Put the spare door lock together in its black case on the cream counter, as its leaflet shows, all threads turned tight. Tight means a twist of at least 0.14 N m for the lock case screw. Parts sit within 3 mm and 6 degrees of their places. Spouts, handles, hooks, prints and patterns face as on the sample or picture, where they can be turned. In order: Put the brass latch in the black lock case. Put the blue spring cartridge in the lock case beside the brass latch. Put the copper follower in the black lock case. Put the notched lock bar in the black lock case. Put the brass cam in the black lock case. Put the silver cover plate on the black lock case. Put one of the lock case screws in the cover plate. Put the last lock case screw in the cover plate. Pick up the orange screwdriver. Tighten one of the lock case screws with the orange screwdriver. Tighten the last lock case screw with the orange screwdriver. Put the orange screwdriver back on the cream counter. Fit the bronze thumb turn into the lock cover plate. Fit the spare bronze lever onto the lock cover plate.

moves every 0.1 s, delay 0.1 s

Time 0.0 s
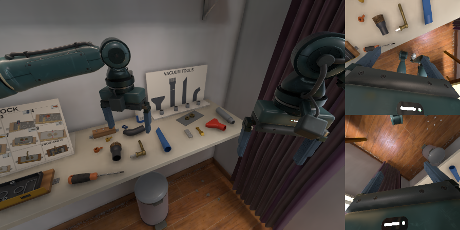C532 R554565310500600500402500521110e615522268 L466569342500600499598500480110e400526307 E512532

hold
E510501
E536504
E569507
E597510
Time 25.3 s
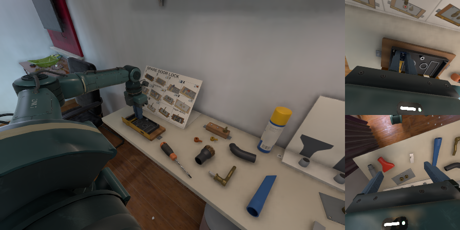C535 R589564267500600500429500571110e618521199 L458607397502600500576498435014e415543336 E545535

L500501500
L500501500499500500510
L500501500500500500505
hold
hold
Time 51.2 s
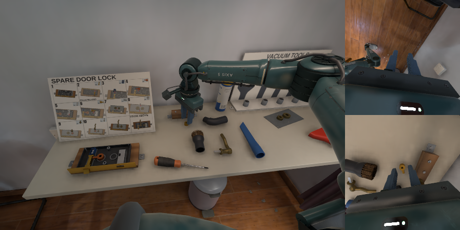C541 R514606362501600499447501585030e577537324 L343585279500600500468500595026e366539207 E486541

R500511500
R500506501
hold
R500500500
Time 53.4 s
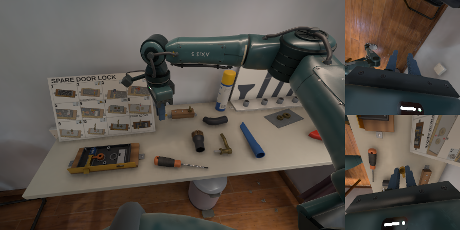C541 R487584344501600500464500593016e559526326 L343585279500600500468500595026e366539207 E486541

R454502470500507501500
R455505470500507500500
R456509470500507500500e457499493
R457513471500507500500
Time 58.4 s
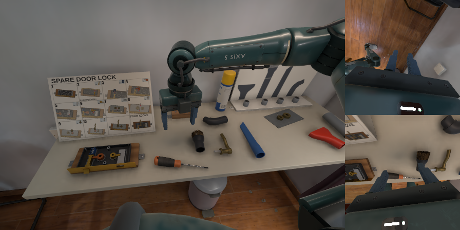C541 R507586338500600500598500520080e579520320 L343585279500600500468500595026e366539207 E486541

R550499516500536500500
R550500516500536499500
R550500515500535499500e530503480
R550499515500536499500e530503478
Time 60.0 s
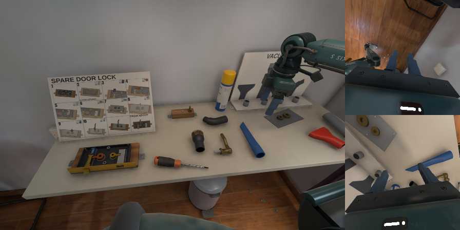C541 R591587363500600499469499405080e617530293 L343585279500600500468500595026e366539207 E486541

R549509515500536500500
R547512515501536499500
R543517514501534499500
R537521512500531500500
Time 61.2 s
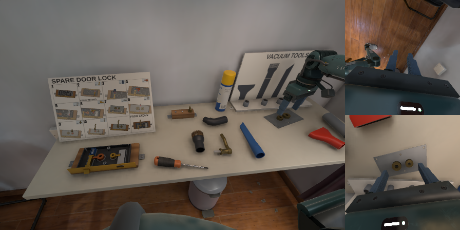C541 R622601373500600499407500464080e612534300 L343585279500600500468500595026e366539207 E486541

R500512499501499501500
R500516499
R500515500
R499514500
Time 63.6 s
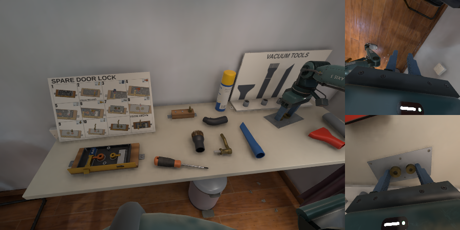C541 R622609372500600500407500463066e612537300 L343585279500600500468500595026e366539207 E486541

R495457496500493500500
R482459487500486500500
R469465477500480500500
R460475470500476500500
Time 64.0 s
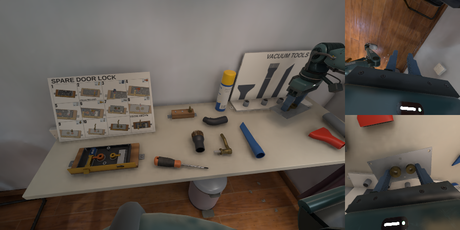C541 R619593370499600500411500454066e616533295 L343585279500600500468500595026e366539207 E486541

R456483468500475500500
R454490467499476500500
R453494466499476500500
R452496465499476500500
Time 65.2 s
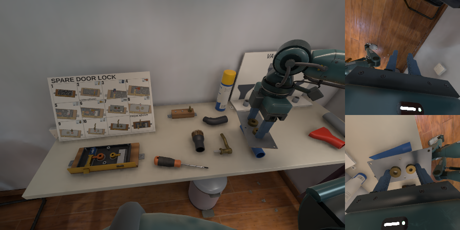C541 R561584331500600500496500400066e621531286 L343585279500600500468500595026e366539207 E486541

R445500479499476500500
R443500482499475500500e465476538
R443500485500476501500e459477537
R442500488500476501500e452481537
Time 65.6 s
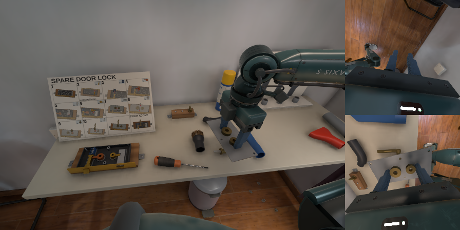C541 R539584322501600500530499405066e609523300 L343585279500600500468500595026e366539207 E486541

R441500490499476501500e447485535
R440500492499476501500
R440499495500476501500
R441499497500476501500
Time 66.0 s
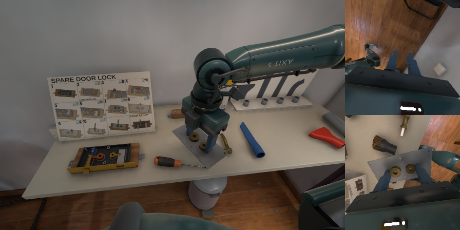C541 R512584317500600500564499423066e582515317 L343585279500600500468500595026e366539207 E486541

R440500500500476500500
R440500501500476500500
R441500502500476501500
R441501503500476501500
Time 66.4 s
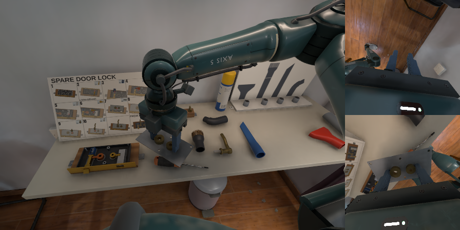C541 R491584317501600500584499446066e563515323 L343585279500600500468500595026e366539207 E486541

R441502503500476501500
R441504503500476501500
R443506503500476501500
R446511503500477501500
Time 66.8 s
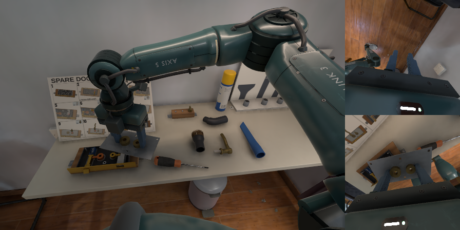C541 R466585318501600500598499479066e540519323 L343585279500600500468500595026e366539207 E486541

R451516503500479501500
R467520503500485501500
R483520502500491500500
R495513502
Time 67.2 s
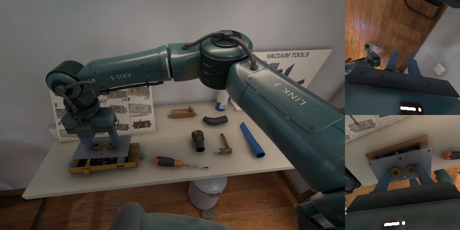C541 R447592319501600499600499508066e521527319 L343585279500600500468500595026e366539207 E486541

hold
R500500501500500501500
hold
R500499500
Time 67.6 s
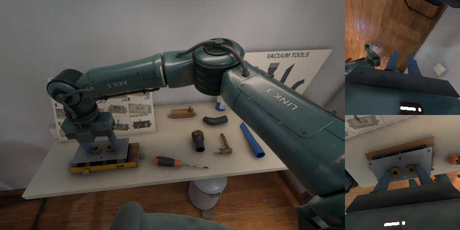C541 R446595320500600500599500511066e519529319 L343585279500600500468500595026e366539207 E486541

R500500500
R500504500
R500510500
R500512500
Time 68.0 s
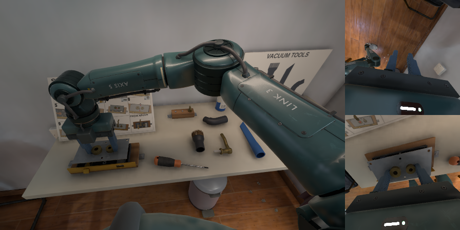C541 R446596320500600499599500512066e520529319 L343585279500600500468500595026e366539207 E486541

R500512500
R500510500
R500508500
hold
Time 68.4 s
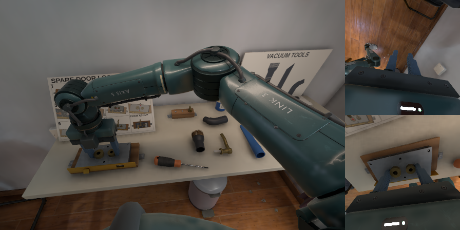C541 R446602320500600499599500512066e519532319 L343585279500600500468500595026e366539207 E486541

hold
hold
R500499500
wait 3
R500500500500500500511
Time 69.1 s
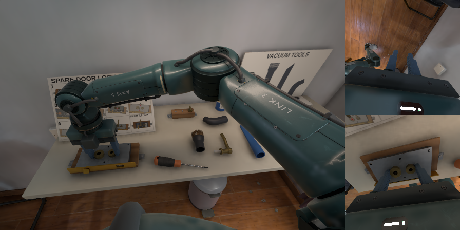C541 R446602320500600499599500512066e519532319 L343585279500600500468500595026e366539207 E486541

hold
hold
hold
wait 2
R500490500
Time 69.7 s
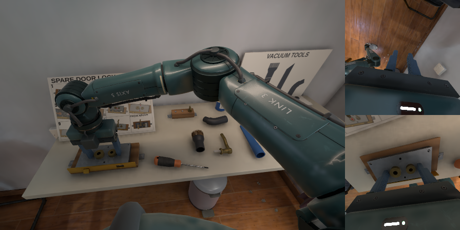C541 R446602320500600499599500512077e519532319 L343585279500600500468500595026e366539207 E486541

R502480500500498499500
R508472501500487499500
R515470502500474500500
R525474503500466500500
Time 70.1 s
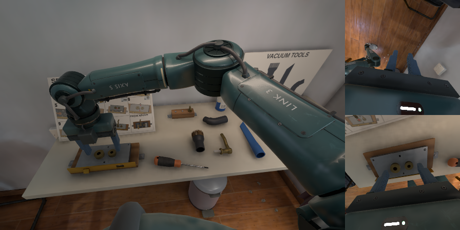C541 R447595320501600499598499519077e520529319 L343585279500600500468500595026e366539207 E486541

R534481503500464500460
R539489503500464500460
R541493504500464500460
R541496505500464500460
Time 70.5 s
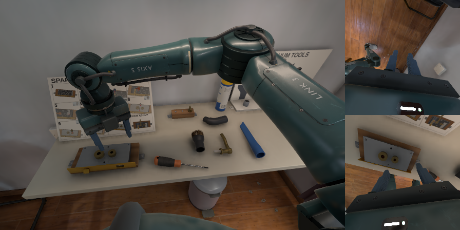C541 R460586321500600500577500564067e534524323 L343585279500600500468500595026e366539207 E486541

R540498505500464500460
R540500507500464500467
R539500510500465499500
R538500515500465499500
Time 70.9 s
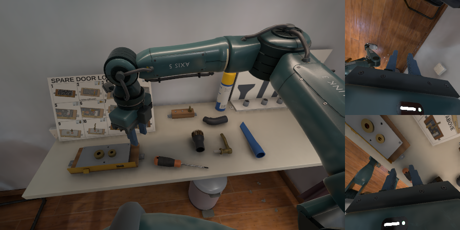C541 R477585323500600501535500594031e551525326 L343585279500600500468500595026e366539207 E486541

R536500519500464500500
R532501525499464500500
R527500530500464499500
R521500535500464499500
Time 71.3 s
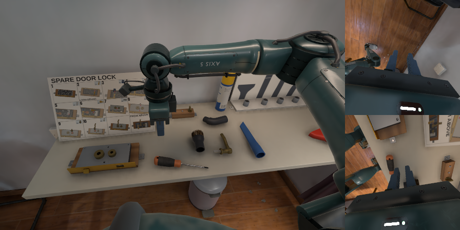C541 R492585331499600500485500599016e566528325 L343585279500600500468500595026e366539207 E486541

R517500537500464500500e510502498
R512500539500464500500
R508500541501463500500
R505501540500463500500
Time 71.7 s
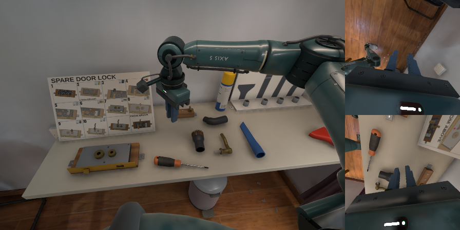C541 R499585346500600500438500578016e571529325 L343585279500600500468500595026e366539207 E486541

R505502541500463500500
R505504540501464500500
R504508539501464500500
R503513536501465500500
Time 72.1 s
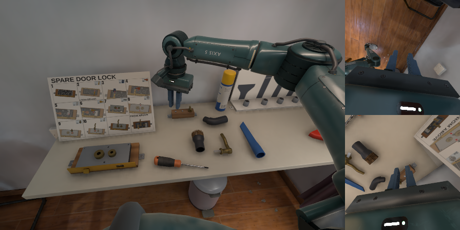C541 R502586363500600499407500537016e567532326 L343585279500600500468500595026e366539207 E486541

R503518530501468500500
R502520518501477500500
R501518508500487500500
R500511502500494500500
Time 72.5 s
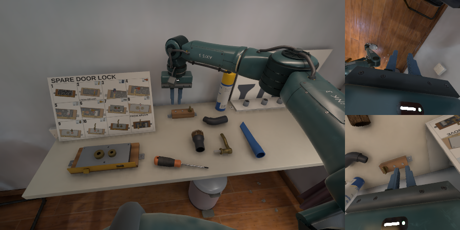C541 R503593375500600500400500495016e560536327 L343585279500600500468500595026e366539207 E486541

R500504500
hold
hold
R500506500
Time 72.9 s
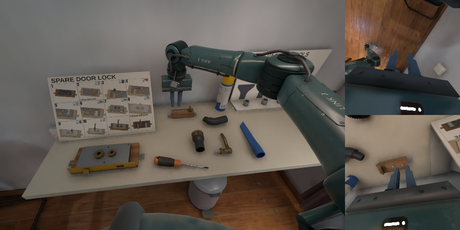C541 R503596376500600499401500489016e560538327 L343585279500600500468500595026e366539207 E486541

R500512500501500499500
R500516500
R499515500
R500513500
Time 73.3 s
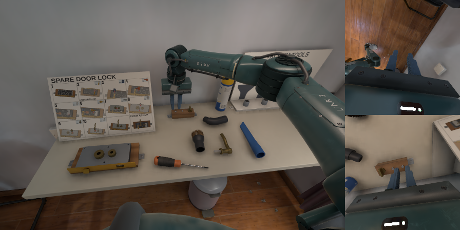C541 R503600376501600500401501489016e560539327 L343585279500600500468500595026e366539207 E486541

R500511500
R500506500
hold
hold
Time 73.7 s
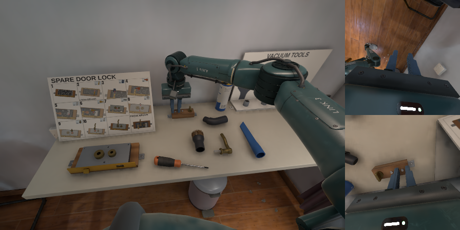C541 R503604376501600500401501489016e559542327 L343585279500600500468500595026e366539207 E486541

R500500500500500500484
hold
hold
hold
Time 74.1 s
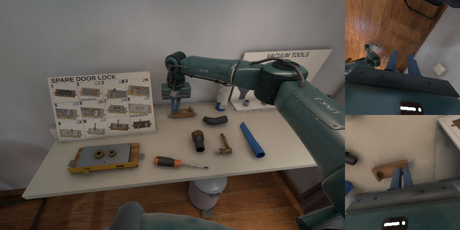C541 R503604376501600500401501489007e559542327 L343585279500600500468500595026e366539207 E486541

hold
hold
R500490500
R500479499
R500469497
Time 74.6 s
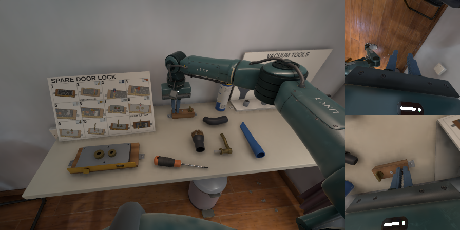C541 R503603376501600500401501489006e559541327 L343585279500600500468500595026e366539207 E486541

R500467493
R499469485
R498475478
R498482473
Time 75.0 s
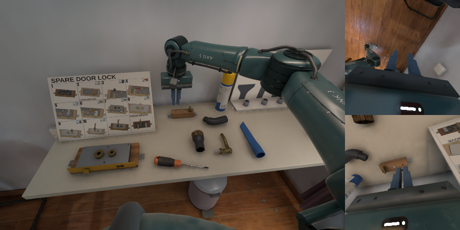C541 R503590372500600501401500489006e562535327 L343585279500600500468500595026e366539207 E486541

R498487470e514490497
R498492464e516491496
R497494458
R495497451
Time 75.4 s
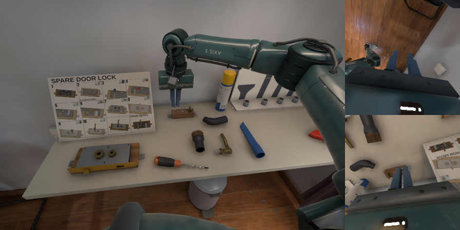C541 R502584360500600501401501489006e568531325 L343585279500600500468500595026e366539207 E486541

R493499448
R487500448
R481500450
R471500454
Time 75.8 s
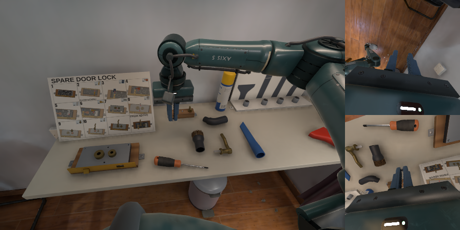C541 R499583339500600501401501489006e572530324 L343585279500600500468500595026e366539207 E486541

R463500460
R456500468e457493504
R452500476
R449501483
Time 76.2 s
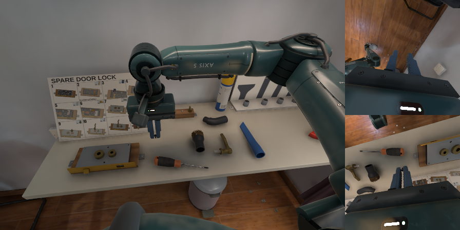C541 R484583322501600501401501489006e558528326 L343585279500600500468500595026e366539207 E486541

R447502487
R447505490
R448511491500500501500
R454521492
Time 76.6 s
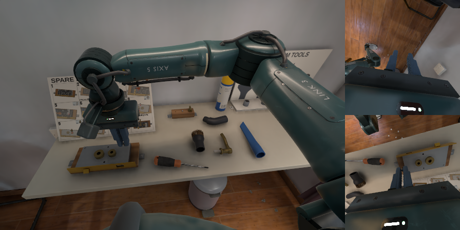C541 R462584316501600500401501489006e536528325 L343585279500600500468500595026e366539207 E486541

R463529494500500501500
R479529497
R492524500
R499514501
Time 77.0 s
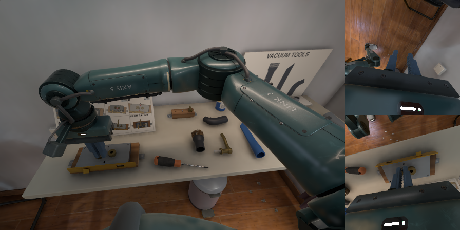C541 R447594313501600500401501490006e521534320 L343585279500600500468500595026e366539207 E486541

hold
hold
hold
R501505501
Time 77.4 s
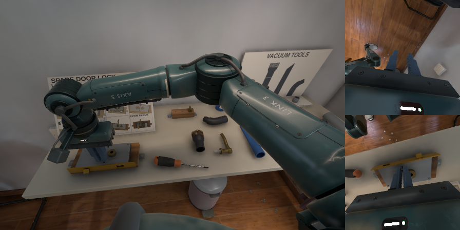C541 R447597313500600500401500490006e521536320 L343585279500600500468500595026e366539207 E486541

R500509500
R500510500
R499508500
R500505500
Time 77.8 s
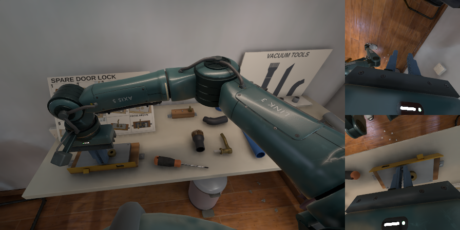C541 R447601313500600500401500490006e521537320 L343585279500600500468500595026e366539207 E486541

hold
hold
R500500500500500500510
R500500500500500500507
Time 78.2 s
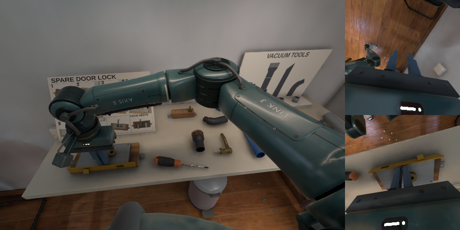C541 R447601313500600500401500490008e521538320 L343585279500600500468500595026e366539207 E486541

R500500500
hold
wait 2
R501489500
R503477501
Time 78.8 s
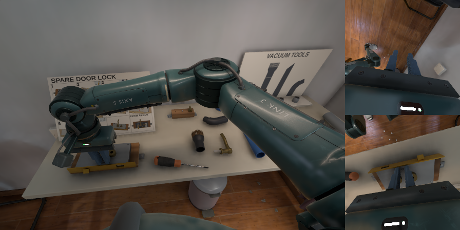C541 R447601313500600500401500489013e521538320 L343585279500600500468500595026e366539207 E486541

R516467503
R531465505500500500503
R545472507
R552483508
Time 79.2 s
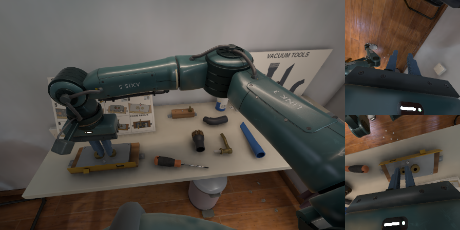C541 R453590314500600500401500490016e528531323 L343585279500600500468500595026e366539207 E486541

R556492509
R557497511
R556499515e556498501
R555500520e555499497
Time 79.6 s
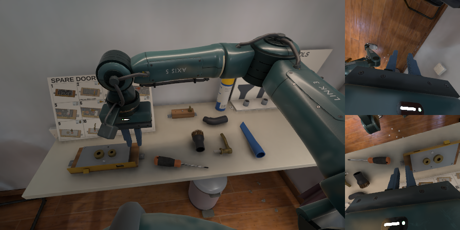C541 R478585319499600500401499490016e556529327 L343585279500600500468500595026e366539207 E486541

R550501528e550501494
R545501536
R537500544
R529500550
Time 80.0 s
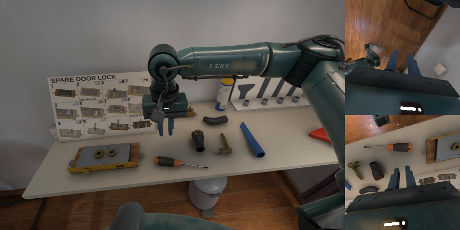C541 R496585329499600500401499490016e571529324 L343585279500600500468500595026e366539207 E486541

R521501554
R515501556
R511502556
R509505557
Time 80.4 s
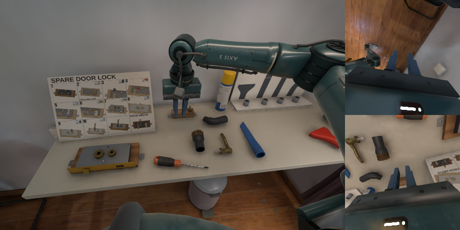C541 R506585351500600499401500490016e576531323 L343585279500600500468500595026e366539207 E486541

R508512554
R506518547
R504522531
R501522515
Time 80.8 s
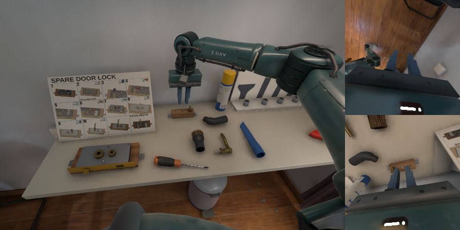C541 R510589373500600499401500490016e568535326 L343585279500600500468500595026e366539207 E486541

R499514504
R499505501
hold
hold
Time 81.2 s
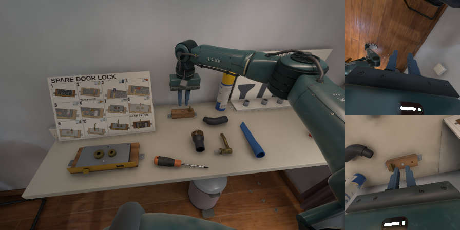C541 R511595377500600500401500490016e566537326 L343585279500600500468500595026e366539207 E486541

R499507500
R499513500500499499500
R499516499
R499514500
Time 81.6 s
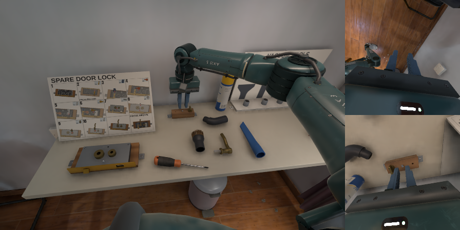C541 R511599377501600500401501489016e566539326 L343585279500600500468500595026e366539207 E486541

R500513500
R500511500
R500506500
hold
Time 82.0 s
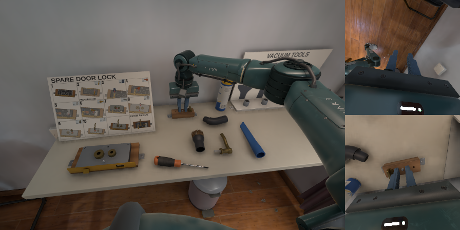C541 R511604376501600500401501489016e565541326 L343585279500600500468500595026e366539207 E486541

hold
R500500500500500500484
hold
hold
hold
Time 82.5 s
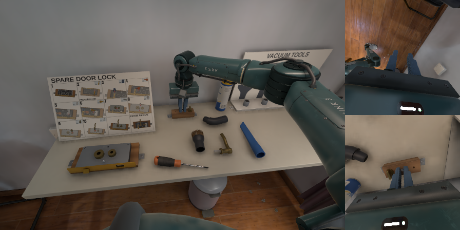C541 R511604377501600500401501489007e565541326 L343585279500600500468500595026e366539207 E486541

hold
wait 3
R500489500
R499477498
R498463492e505480499
